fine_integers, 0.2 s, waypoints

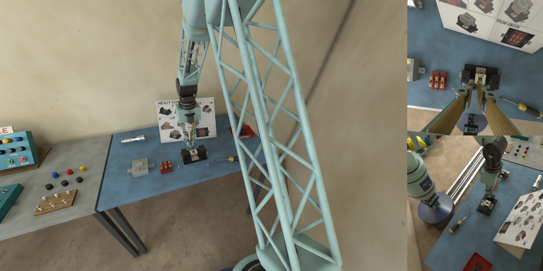R 741 20 136, -1 1 -100, -3 -100 -1, 12. Base. Head -20 38. Camera 61 180 725, 74 -27 -61, -34 -94 0
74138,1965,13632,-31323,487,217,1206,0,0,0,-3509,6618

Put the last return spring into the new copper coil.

77182,477,14106,-31399,485,-8,36,3,4,0,-3516,6619
